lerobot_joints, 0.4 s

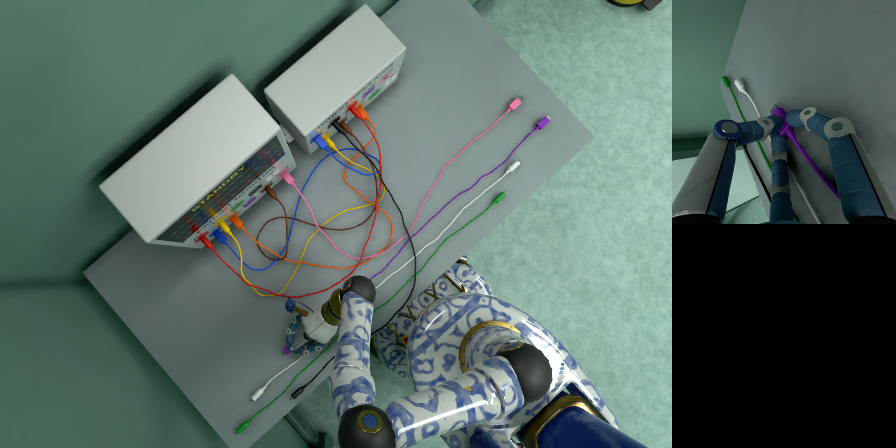R joints -68 65 -49 127 123 91 26, 374 338 14, 0 82 -58, 0 -58 -82, 10, tips 0 -10 144, 14 3 145, -15 2 145. Torso joints 563. Base. Camera 454 126 1274, 6 -5 -100, -66 -75 0
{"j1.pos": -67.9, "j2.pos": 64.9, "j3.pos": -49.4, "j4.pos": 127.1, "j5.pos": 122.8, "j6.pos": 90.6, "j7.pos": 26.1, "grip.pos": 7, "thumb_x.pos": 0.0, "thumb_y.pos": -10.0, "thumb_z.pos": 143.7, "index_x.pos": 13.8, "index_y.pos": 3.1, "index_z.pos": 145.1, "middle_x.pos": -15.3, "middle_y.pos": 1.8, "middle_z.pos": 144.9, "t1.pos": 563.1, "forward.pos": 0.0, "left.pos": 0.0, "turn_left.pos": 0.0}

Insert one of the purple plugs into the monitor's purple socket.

{"j1.pos": -68.8, "j2.pos": 61.0, "j3.pos": -51.7, "j4.pos": 128.1, "j5.pos": 120.4, "j6.pos": 89.1, "j7.pos": 28.4, "grip.pos": 0, "thumb_x.pos": 0.0, "thumb_y.pos": -7.4, "thumb_z.pos": 142.4, "index_x.pos": 2.1, "index_y.pos": 1.0, "index_z.pos": 140.2, "middle_x.pos": -3.5, "middle_y.pos": 1.6, "middle_z.pos": 140.5, "t1.pos": 563.1, "forward.pos": 0.0, "left.pos": 0.0, "turn_left.pos": 0.0}
